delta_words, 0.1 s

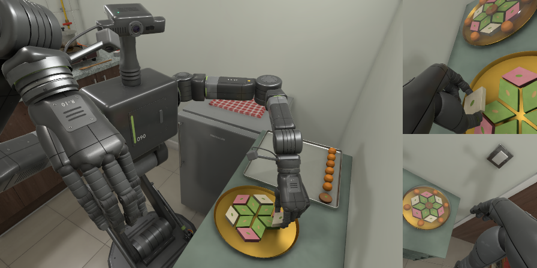R -121 257 235, 0 100 0, 75 0 -66, 96, tips 15 -12 123, 21 106 124, 4 106 125, -13 107 122, -28 104 102. L 241 591 436, 0 100 1, -9 -1 100, 19, tips 15 -22 125, 15 -69 126, 7 -44 66, -10 -41 60, -22 -40 54. Base. Camera 655, 1 57 82, 100 -2 0

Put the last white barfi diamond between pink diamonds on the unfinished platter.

R left 1 down 1 tipaway 0 L left 19 down 6 near 35 cw 5 close 15t500492499i501507498m500500500r500500501l500500500 B500500500
